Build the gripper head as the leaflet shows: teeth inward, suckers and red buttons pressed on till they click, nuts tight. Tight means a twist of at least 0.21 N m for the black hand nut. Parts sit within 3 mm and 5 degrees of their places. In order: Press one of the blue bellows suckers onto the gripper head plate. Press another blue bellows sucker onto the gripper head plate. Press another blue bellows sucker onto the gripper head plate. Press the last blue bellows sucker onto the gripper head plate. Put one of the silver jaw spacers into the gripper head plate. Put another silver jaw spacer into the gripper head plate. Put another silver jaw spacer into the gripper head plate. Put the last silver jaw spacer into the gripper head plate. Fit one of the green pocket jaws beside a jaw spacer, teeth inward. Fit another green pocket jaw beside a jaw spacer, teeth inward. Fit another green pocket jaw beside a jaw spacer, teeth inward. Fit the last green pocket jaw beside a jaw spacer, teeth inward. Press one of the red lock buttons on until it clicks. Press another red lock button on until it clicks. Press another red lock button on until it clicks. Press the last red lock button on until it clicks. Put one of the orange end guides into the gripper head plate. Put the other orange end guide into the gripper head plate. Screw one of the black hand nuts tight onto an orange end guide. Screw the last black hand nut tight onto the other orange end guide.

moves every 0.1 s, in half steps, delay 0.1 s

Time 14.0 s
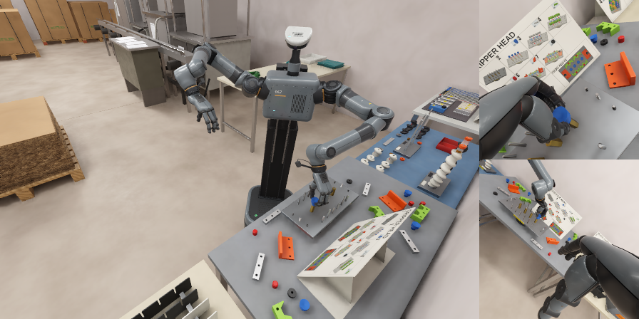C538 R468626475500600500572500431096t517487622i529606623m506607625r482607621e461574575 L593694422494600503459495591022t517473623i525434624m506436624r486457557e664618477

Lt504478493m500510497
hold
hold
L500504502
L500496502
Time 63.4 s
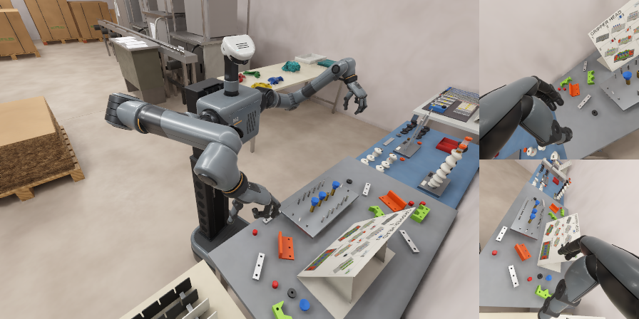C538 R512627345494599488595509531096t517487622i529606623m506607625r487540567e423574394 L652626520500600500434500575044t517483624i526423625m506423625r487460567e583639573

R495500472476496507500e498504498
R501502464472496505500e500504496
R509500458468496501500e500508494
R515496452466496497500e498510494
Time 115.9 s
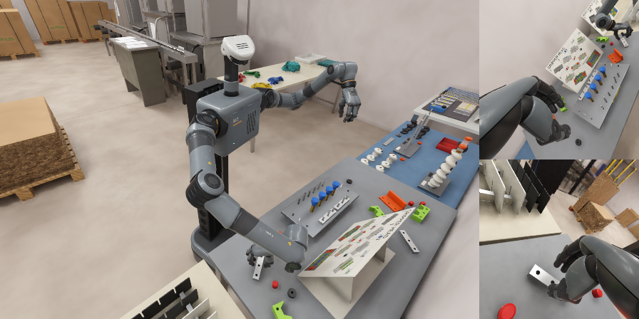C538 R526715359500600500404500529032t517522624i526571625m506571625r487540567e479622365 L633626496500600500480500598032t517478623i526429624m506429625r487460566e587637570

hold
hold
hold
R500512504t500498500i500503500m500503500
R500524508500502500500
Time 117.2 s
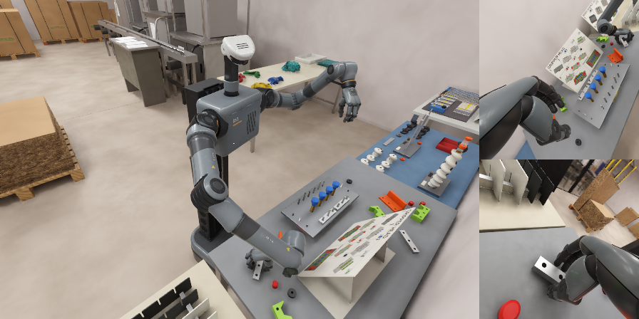C538 R526723360500600500405500530037t517520624i526574625m506574625r487540567e482627367 L633626496500600500480500598032t517478623i526429624m506429625r487460566e587637570

Rt500506500i500495500m500495500
hold
Rt500506500i500495500m500495500
Rt500505500i500495500m500495500
Rt500504500i500495500m500495500
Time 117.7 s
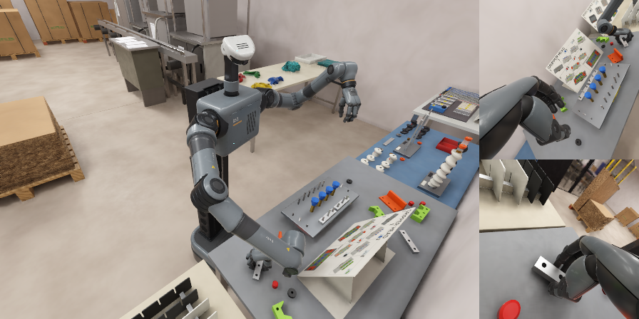C538 R526723360500600500405500530023t517528624i525567625m506567625r487540567e482627367 L633626496500600500480500598032t517478623i526429624m506429625r487460566e587637570

Rt500504500i500495500m500495500
Rt500501500i500499500m500499500
Rt501512496i500495498m500495497r500500499
Rt503524491i499489496m500490495r500500497
Rt504531487i499485495m500485493
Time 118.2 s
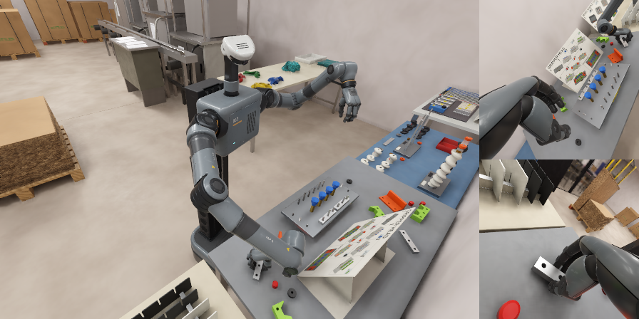C538 R526723360500600500405500530020t517529624i525565625m506565624r487540566e482627367 L633626496500600500480500598032t517478623i526429624m506429625r487460566e587637570

Rt503529488r500500497
R498498500t503528489i499484495r500500497
R498492500r500500497
R500482500r500500497
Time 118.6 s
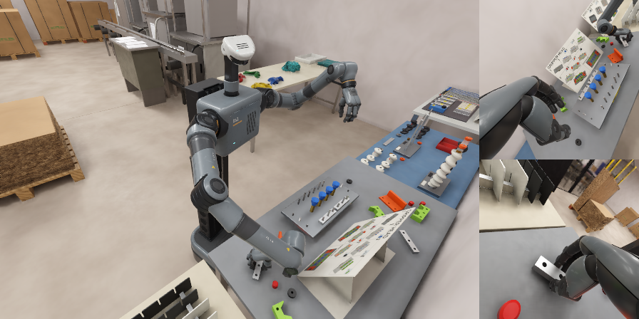C538 R525723360500600500405500530018t516531623i525565624m506565624r487540562e481626366 L633626496500600500480500598032t517478623i526429624m506429625r487460566e587637570

R500466500
R500448500r500501497
R500450500
R500474500
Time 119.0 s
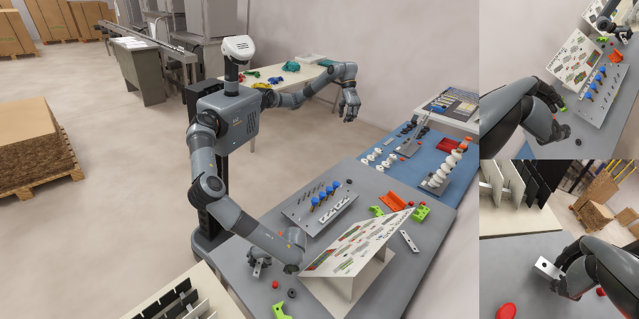C538 R526714360500600500405500530018t516531623i525565624m506565624r487541558e479621365 L633626496500600500480500598032t517478623i526429624m506429625r487460566e587637570

Rr500501498
hold
hold
R506476508
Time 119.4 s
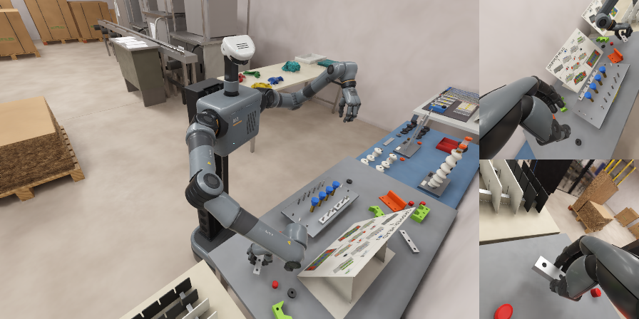C538 R526713360500600500405500530018t516531623i525565624m506565624r487542556e479621365 L633626496500600500480500598032t517478623i526429624m506429625r487460566e587637570

R514454520500504500500e500474498
R529444539500508500500
R543446557502512502500
R554450571502514502500
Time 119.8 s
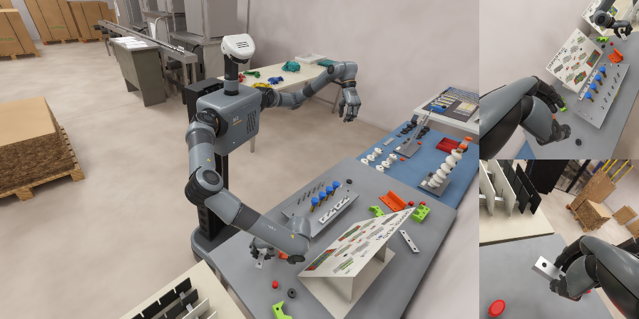C538 R530704366500600500406500534018t516531623i525565624m506565624r487542556e480617365 L633626496500600500480500598032t517478623i526429624m506429625r487460566e587637570

R560456577502516502500
R562464581502516500500
R560468581502518500500
R560470581500518502500
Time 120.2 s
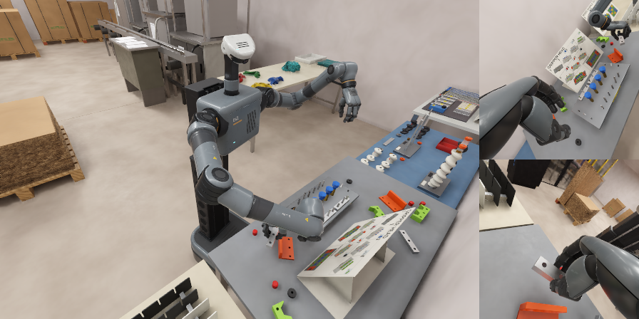C538 R543695383499600501411499545018t516531623i525565624m506565624r487542556e489618367 L633626496500600500480500598032t517478623i526429624m506429625r487460566e587637570

R562472581500518502500
R564476583502518500500
R564480585502518500500
R564482583502518500500
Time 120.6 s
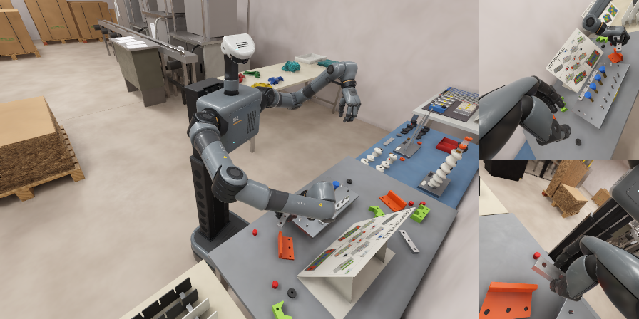C538 R556690400498600502418498557018t516531623i525565624m506565624r487542556e501620372 L633626496500600500480500598032t517478623i526429624m506429625r487460566e587637570

R562484583502516500500
R562484585502516500500
R564486585502518500500
R564490583500518498500
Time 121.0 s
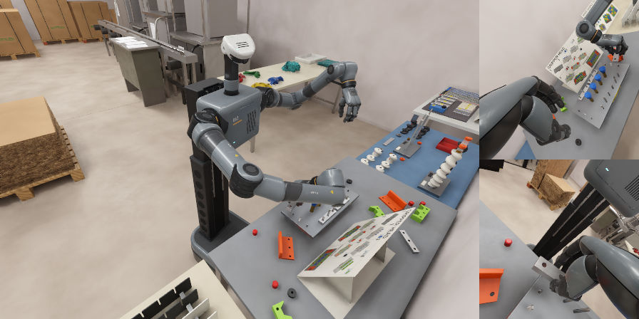C538 R570687419497600503426496567018t516531623i525565624m506565624r487542556e514623381 L633626496500600500480500598032t517478623i526429624m506429625r487460566e587637570

R560496579500518498500
R552502571502516500500
R541510555502512500500
R525522533
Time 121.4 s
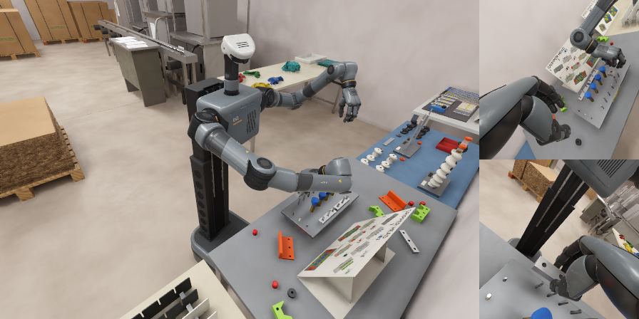C538 R582686435497600504434495575018t516531623i525565624m506565624r487542556e524625392 L633626497500600500480500598032t517478623i526429624m506429625r487460566e587637570

R512528514500502498500
R502520502t505528489r500501500
hold
R498500498500500498500
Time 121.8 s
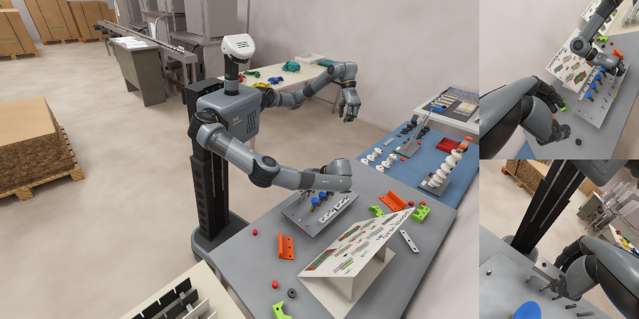C538 R584691438497600504436496577018t517531623i525565624m506565624r486543556e525627394 L633626496500600500480500598032t517478623i526429624m506429625r487460566e587637570

hold
hold
R504506502498500498500
R506510502496498498500
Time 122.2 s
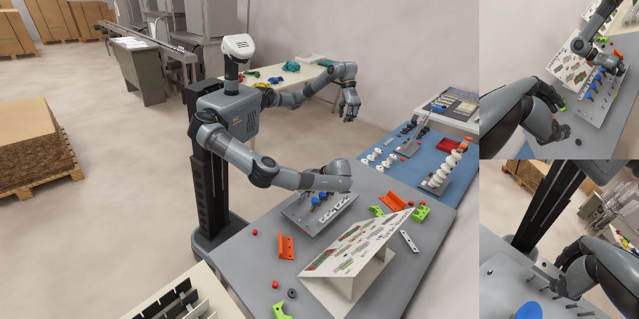C538 R584691438498600504436496577018t517531623i525565624m506565624r486543556e525627394 L633626496500600500480500598032t517478623i526429624m506429625r487460566e587637570

R506512500496498498500
R502510500
R500510500
R498510500
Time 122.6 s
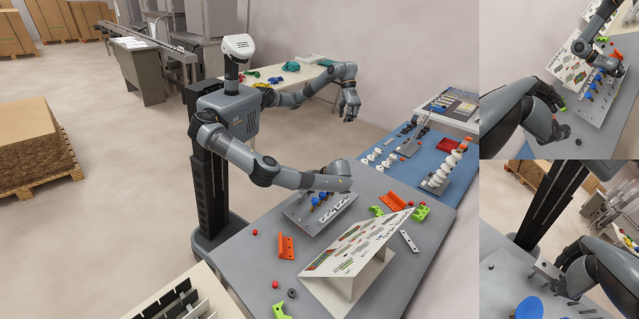C538 R585694438499600501435499576018t517531623i525565624m506565624r486543556e526628395 L633626496500600500480500598032t517478623i526429624m506429625r487460566e587637570

R498510500
R500510500
R500508500
hold
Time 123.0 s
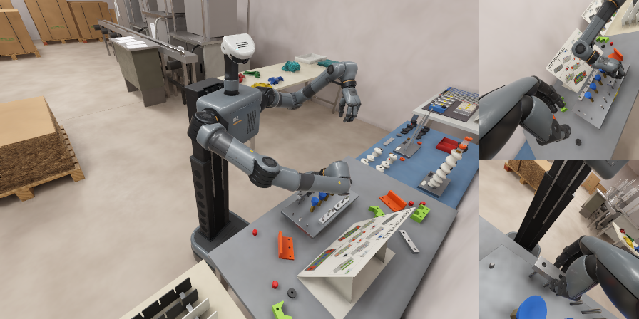C538 R585696438499600501435498576018t517531623i525565624m506565624r486543556e526629396 L633626496500600500480500598032t517478623i526429624m506429625r487460566e587637570

hold
hold
R500512500
R500528500
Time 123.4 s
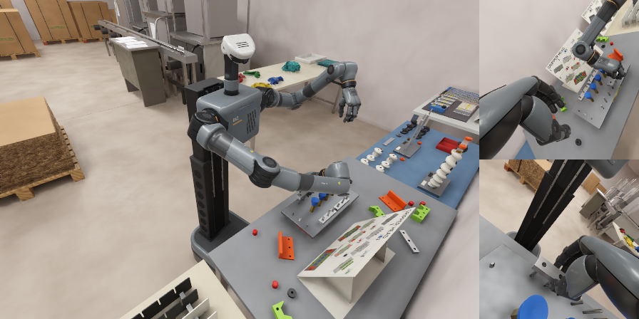C538 R585697438500600502435499576018t517531623i525565624m506565624r486543556e526629396 L633626496500600500480500598032t517478623i526429624m506429625r487460566e587637570

R500536500
R500534500
R500534500
R500532500
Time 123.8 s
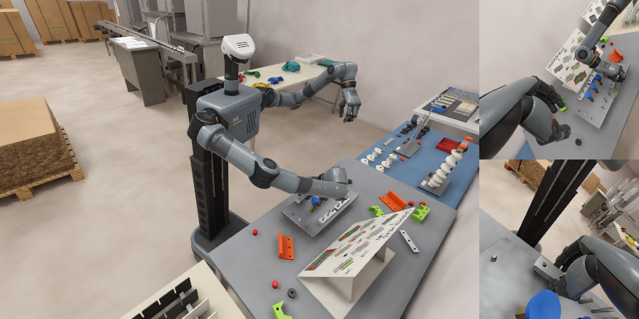C538 R585706438499600502435498576018t517531623i525565624m506565624r486543556e526633399 L633626496500600500480500598032t517478623i526429624m506429625r487460566e587637570

R500524500
R500518500
hold
hold
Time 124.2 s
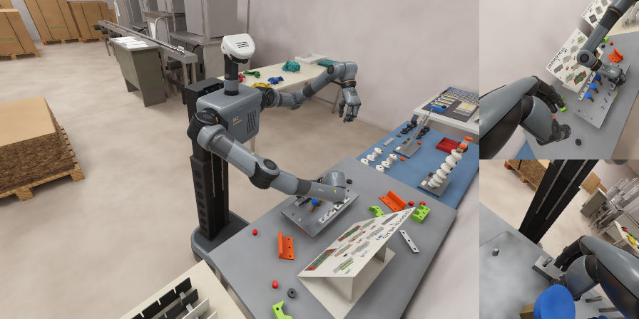C538 R585708438499600502435498576018t517530623i525565624m506565624r486543556e527635400 L633626496500600500480500598032t517478623i526429624m506429625r487460566e587637570

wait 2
Lt500504501i500495501m500504498
Lt500514502i501484503m500516487
Lt500526501i502477502m500525470
Lt501529498i503473498m500523461
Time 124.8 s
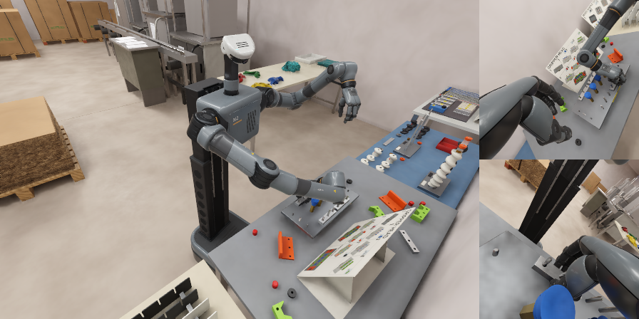C538 R585708438500600502435499576018t517531623i525565624m506565624r486543556e527635400 L633626496500600500480500598050t516496625i527409627m506450603r487460566e587637570

Lt501522496i502481496m500511469
Lm500502480
Lm500500491
Lm500500495
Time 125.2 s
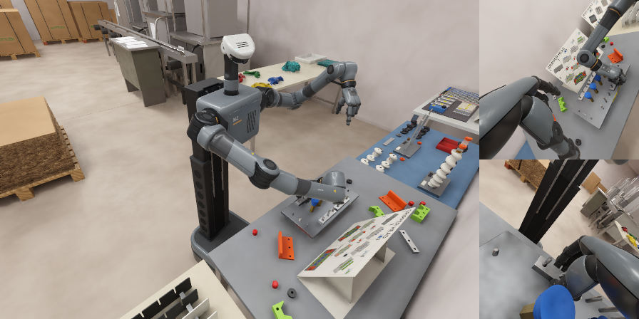C538 R585708438500600502435499576018t517531623i525565624m506565624r486543556e527635400 L633626496500600500480500598070t517512622i529395623m506456576r487460566e587637570

Rt503528489m500486495
R500504500t502524491i499486495m500488495
Rt501510497i500494498m500495498
Rt500499500i500501500m500500499
Rm500501500
R500504500t500499500i500502500m500502500
Rt500498500i500502500m500502500
Rt500495500i500504500m500504500
Rt500493500i500505500m500505500r500499505
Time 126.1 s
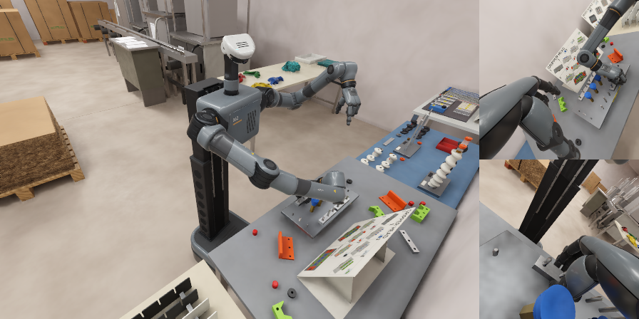C538 R585709438500600501435499576024t517528623i525569625m506568624r486543556e527635400 L633626497500600500480500598071t517513621i529395623m506456575r487460566e587637570

Rt500492500i500503500m500503500r500497506
Rt500492501i500501500r500498507
Rt500493501r500499505
R500482500r500500504
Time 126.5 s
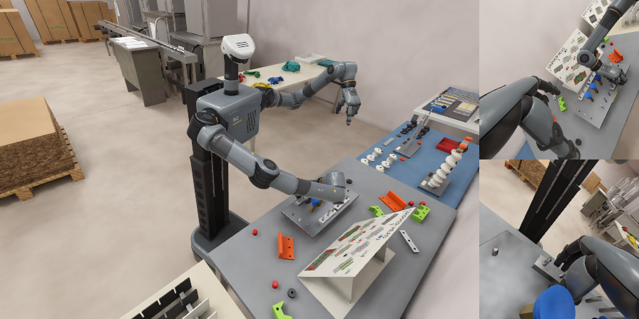C538 R585709439500600501435499576033t517522623i526572625m506571624r487540564e527635400 L633626497500600500480500598071t517513621i529395623m506456575r487460566e587637570

R500458498
R496430494500502500500t500501500r500500502
R488414488500506500500t500503500
R475408473500512500500t500504500
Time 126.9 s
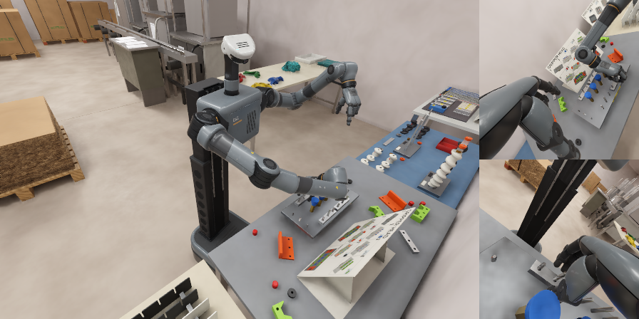C538 R585696437500600501437499577035t517520624i526571625m506571624r487540567e524629394 L633626497500600500480500598071t517513621i529395623m506456575r487460566e587637570

R463414457500516502500
R453422443502522502500e438458427
R449428435502524502500
R446434431500526502500
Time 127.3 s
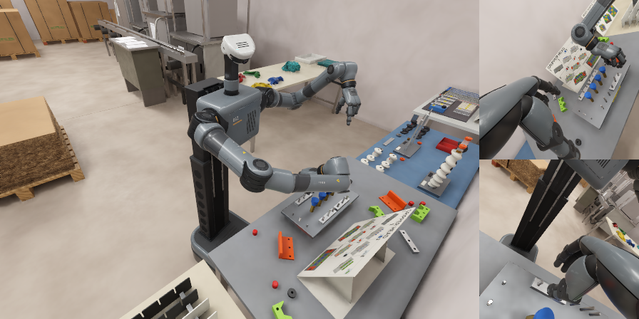C538 R577680428500600501447499585033t517522624i526571625m506571624r487540567e511620378 L633626496500600500480500598071t517513621i529395623m506456575r487460566e587637570

R444438431500528500500
R442440431500528500500
R440442429500528502500
R440446427502528502500
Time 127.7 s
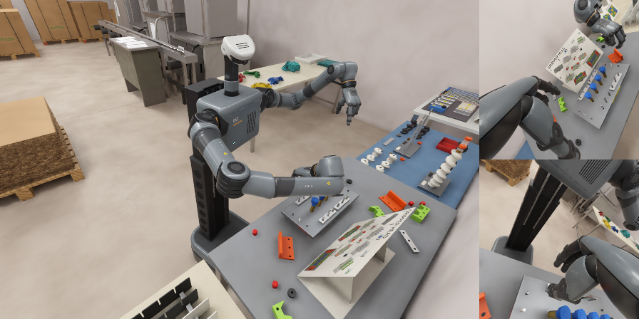C538 R565667413501600501465500594033t517522624i526571625m506571624r487540567e492613368 L633626496500600500480500598071t517513621i529395623m506456575r487460566e587637570

R440448427502530502500
R440450427500530502500
R440452427500528502500
R440452427500528502500
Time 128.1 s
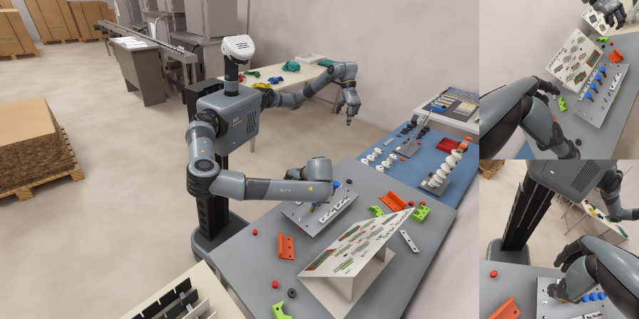C538 R552655397501600501487499599033t517522624i526571625m506571624r487540567e471606364 L633626496500600500480500598071t517513621i529395623m506456575r487460566e587637570

R438454425500530502500
R438456425500530502500
R438456425500530500500
R438456425500530500500
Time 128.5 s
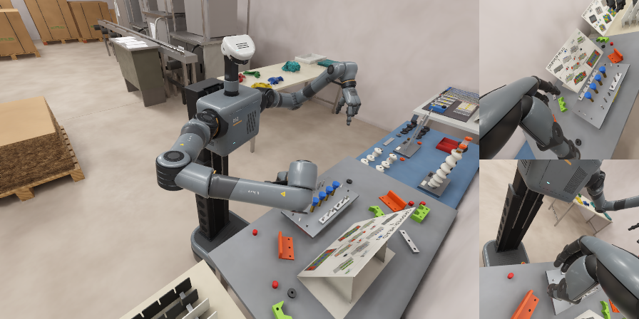C538 R539646381501600501509499600033t517522624i526571625m506571624r487540567e453600366 L633626496500600500480500598071t517513621i529395623m506456575r487460566e587637570

R438458423500530502500
R438460423500530502500
R438462423500532502500
R438462423498532500500
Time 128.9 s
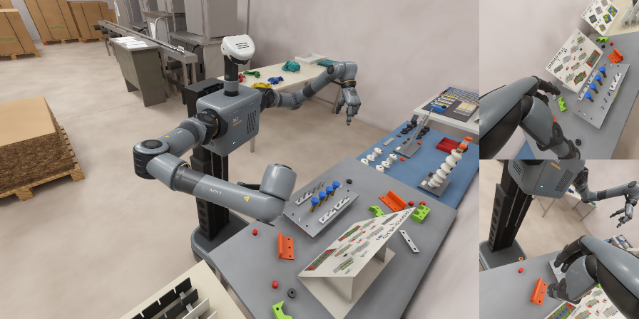C538 R525637364501600501531499595033t517522624i526571625m506571624r487540567e440595371 L633626496500600500480500598071t517513621i529395623m506456575r487460566e587637570

R436462423498530500500
R436466423500530502500
R436468423500532502500
R436470421500532502500
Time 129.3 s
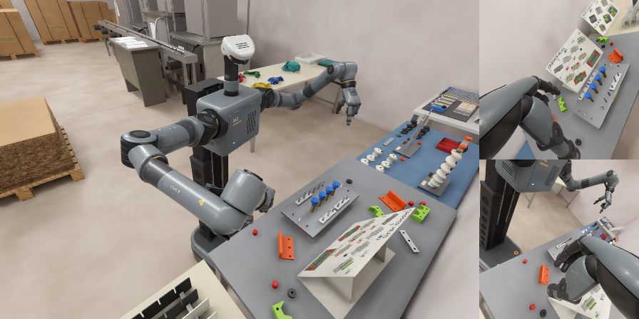C538 R512629347501600501553499585033t517522624i526571625m506571624r487540567e434592376 L633626496500600500480500598071t517513621i529395623m506456575r487460566e587637570

R438474423500530500500
R443480433500526500500
R453488443498524502500
R465500455498518502500
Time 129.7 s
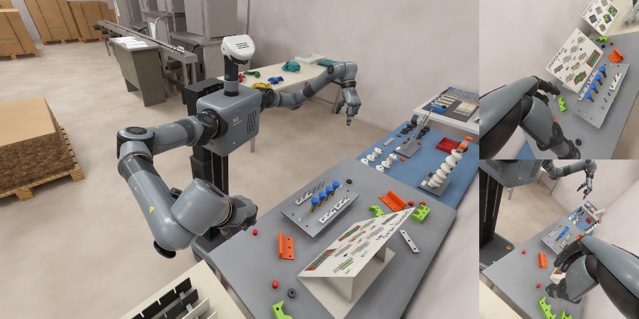C538 R499624331501600501570499572033t517522624i526571625m506571624r487540567e432591377 L633626496500600500480500598071t517513621i529395623m506456575r487460566e587637570

R475510467500512500500
R486510482500506500500
hold
hold
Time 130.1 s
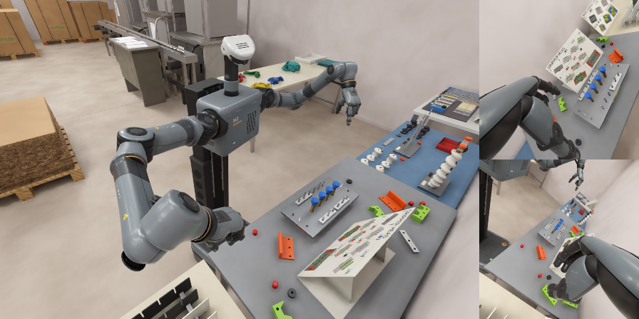C538 R494625325501600501575499566033t517522624i526571625m506571624r487540567e432591377 L633626496500600500480500598071t517513621i529395623m506456575r487460566e587637570

hold
hold
hold
hold
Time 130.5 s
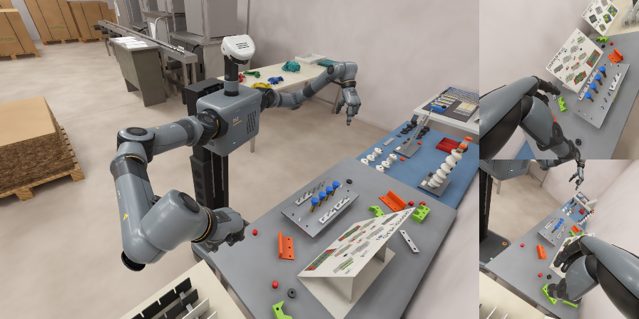C538 R494625325500600500575500566033t517522624i526571625m506571624r487540567e432591377 L633626496500600500480500598071t517513621i529395623m506456575r487460566e587637570

hold
B500500498
B500500493
B500500485
B500500477
R496502500 L498498498 B500500471
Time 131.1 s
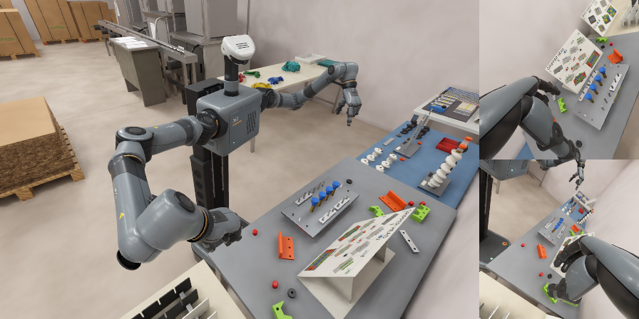C538 R490625325500600500577500564033t517522624i526571625m506571624r487540567e428591379 L633626493500600500483500599071t517513621i529395623m506456575r487460566e590637566

R496502500500502500500 L498498496502502500500 B500500466
B500500461
L500500500500500500500 B500500456
B500500451
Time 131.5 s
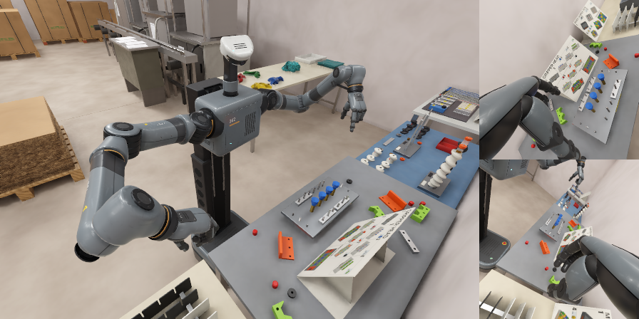C538 R472625326500600500584500555033t517522624i526571625m506571624r487540567e415591386 L632626477500600501494499600071t517513621i529395623m506456575r487460566e598637553

R498500500 B500500446
B500500440
L498500498 B500500436
R498500500 B500500432
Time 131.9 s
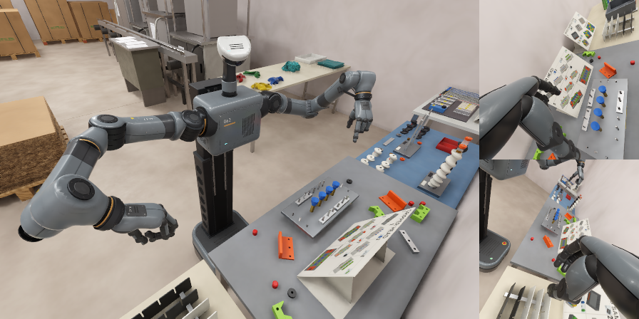C538 R444625330500600500592500540033t517522624i526571625m506571624r487540567e397591400 L627626452500600501511499599071t517513621i529395623m506456575r487460566e607637533

B500500428
B500500424
R498498502 B500500421
B500500419
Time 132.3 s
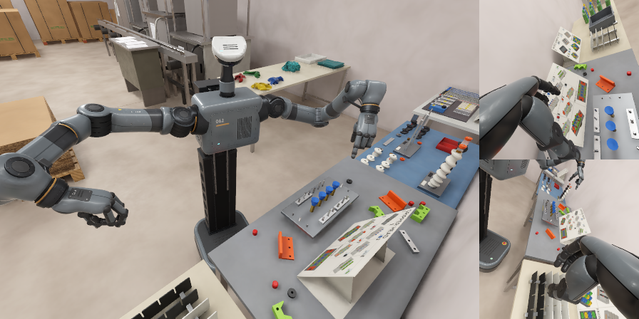C538 R410625343500600500598500519033t517522624i526571625m506571624r487540567e379591422 L615626423500600501532499595071t517513621i529395623m506456575r487460566e612637505

B500500417
B500500415
B500500413
B500500412
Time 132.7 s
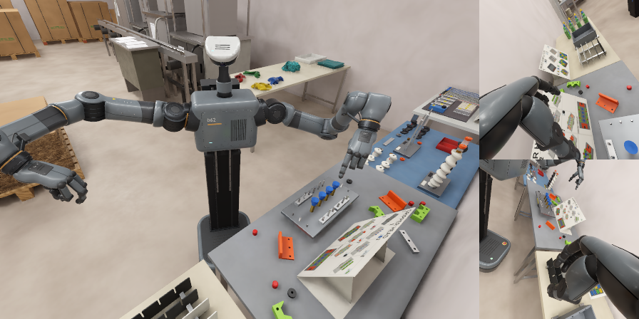C538 R375625366500600500600500495033t517522624i526571625m506571624r487540567e365591451 L594626393500600500554499584071t517513621i529395623m506456575r487460566e611637473

B500500412
B500500413
B500500413
B500500414
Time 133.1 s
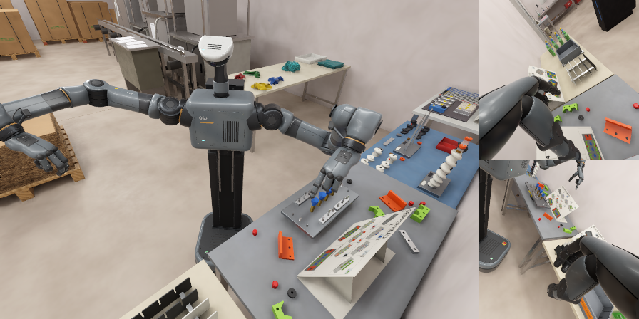C538 R343625403500600500594500466033t517522624i526571625m506571624r487540567e358591483 L560626366501600500576499565071t517513621i529395623m506456575r487460566e602637442

B500500416
B500500419
B500500421
B500500423
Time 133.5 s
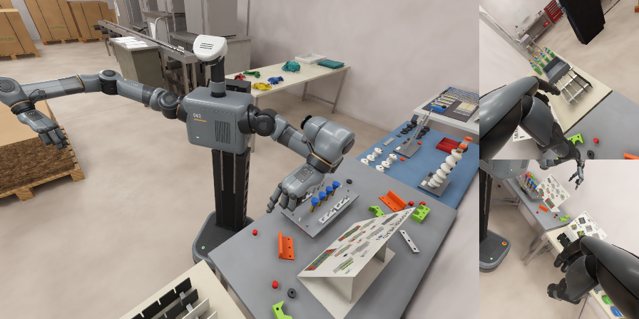C538 R326625441500600500583500444033t517522624i526571625m506571624r487540567e359591514 L527626352501600500589499545071t517513621i529395623m506456575r487460566e586637415

B500500427
B500500431
B500500436
R502500498 B500500440
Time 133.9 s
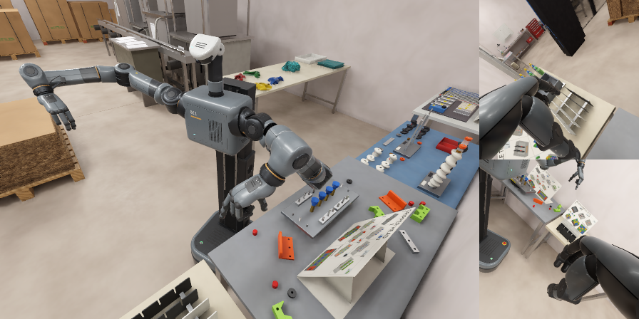C538 R319625471500600500571500430033t517522624i526571625m506571624r487540567e367591540 L500626346501600500596499527071t517513621i529395623m506456575r487460566e568637396

B500500444
B500500449
L502500500 B500500454
B500500461
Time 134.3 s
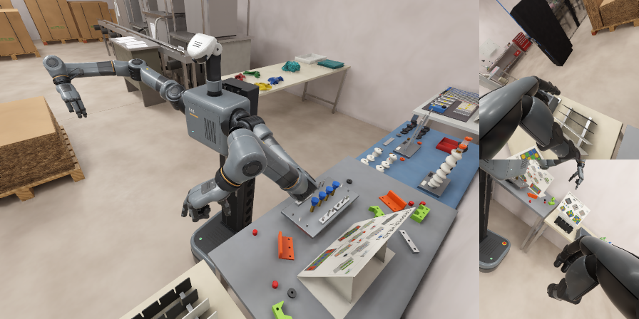C538 R318625501500600500558500418033t517522624i526571625m506571624r487540567e375591558 L474626346501600500600499510071t517513621i529395623m506456575r487460566e552637384

B500500466
R500498498 B500500472
L502500498 B500500478
R500500498 B500500485
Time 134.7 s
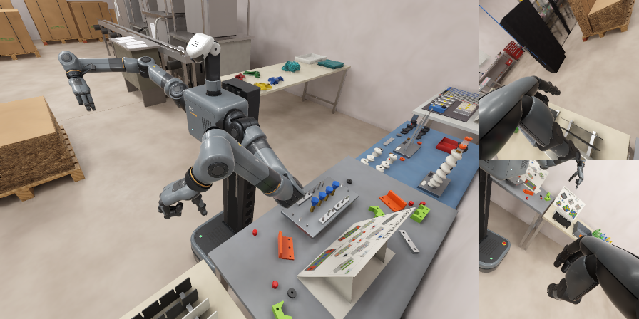C538 R319625514500600500551500414033t517522624i526571625m506571624r487540567e381591567 L462626348501600500600499502071t517513621i529395623m506456575r487460566e542637379

R500500496 L504500500 B500500491
B499500496
B492500499
B480500500
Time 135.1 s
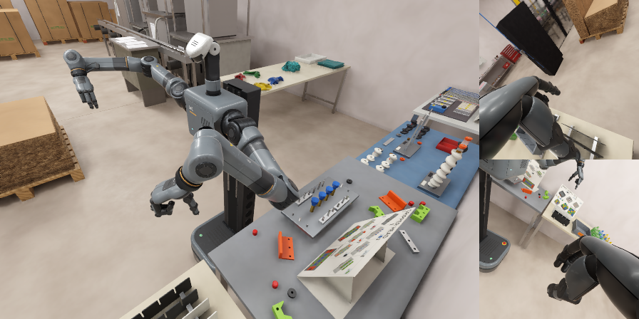C538 R320625518500600500549500413033t517522624i526571625m506571624r487540567e383591570 L459626348501600500600499499071t517513621i529395623m506456575r487460566e541637379

B467500501
L510494508 B455500501
B446500500
R508496506 B440500499
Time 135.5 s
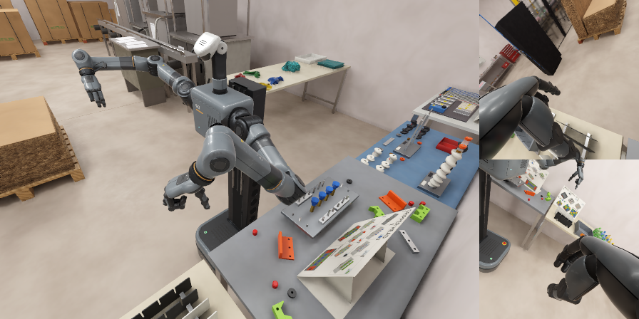C538 R331625527500600500549500413033t517522624i526571625m506571624r487540567e397591581 L471626358501600500600499499071t517513621i529395623m506456575r487460566e555637390

B437500499
B436500500
B440500500
B447500500
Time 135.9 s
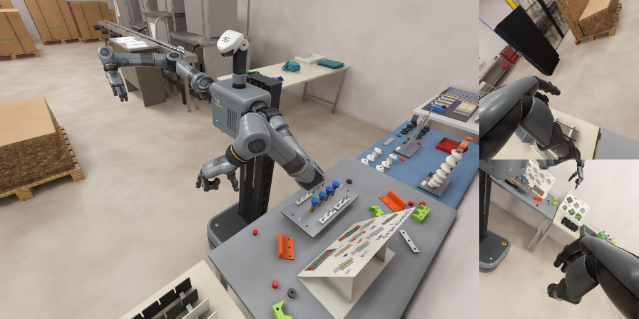C538 R355625547500600500549500413033t517522624i526571625m506571624r487540567e418591598 L495626377501600500600499499071t517513621i529395623m506456575r487460566e575637407

B456500500
B467500500
B480500500
B492500501
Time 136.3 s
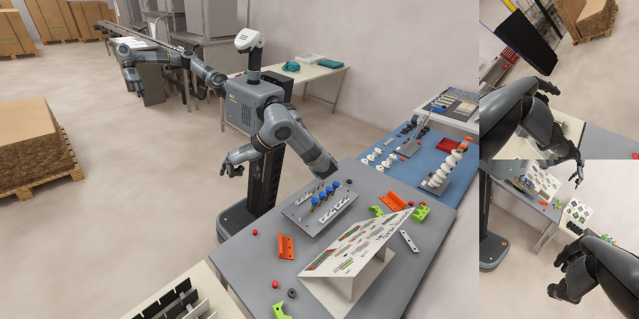C538 R367624557500600499549500413033t517522624i526571625m506571624r487540567e429591608 L506625387500600499600500499071t517513621i529395623m506456575r487460566e587637417

B499500508
B501500520
R498500496500498500500 L500500498 B501500534
B500500546
